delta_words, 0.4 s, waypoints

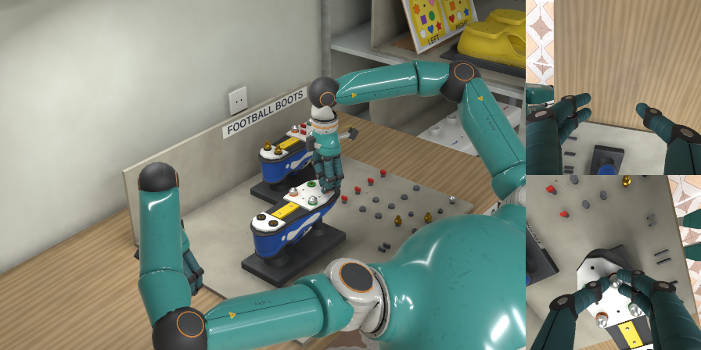R 102 905 1503, 0 100 1, 43 0 -90, 9, tips 0 -13 145, 12 13 146, -12 13 146. L -219 899 1138, 1 100 1, -82 0 58, 62, tips 0 40 145, 12 -39 146, -12 -39 147. Base. Camera 1076, -3 50 86, 100 5 0

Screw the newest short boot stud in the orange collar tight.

R right 2 up 1 near 2 cw 50 close 9t500508496i500495498m500492497 L right 0 open 1t500500500i500500500m500500500 B500500500
